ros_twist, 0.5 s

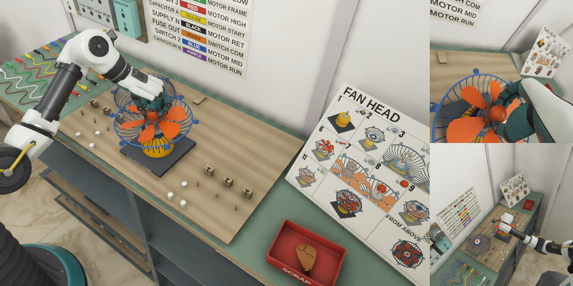R 490 -458 162, 1 1 -100, 49 -87 0, 26, tips 13 27 124, 25 67 125, 6 69 125, -10 43 56, -22 42 51. Base. Camera -34 -890 731, 62 29 -72, 44 -90 1

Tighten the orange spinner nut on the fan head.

twist: {linear: {x: 0.000, y: 0.002, z: -0.001}, angular: {x: 0.03, y: -0.01, z: -0.31}}
gripper: {position: 0.011}
thumb: {thumb_x: 0.008, thumb_y: 0.003, thumb_z: -0.001}
index: {index_x: 0.000, index_y: 0.000, index_z: 0.000}
middle: {middle_x: 0.000, middle_y: -0.001, middle_z: -0.002}
ring: {ring_x: 0.000, ring_y: 0.000, ring_z: 0.000}
little: {little_x: 0.000, little_y: 0.000, little_z: 0.000}
cmd_vel: {linear: {x: 0.000, y: 0.000}, angular: {z: 0.000}}
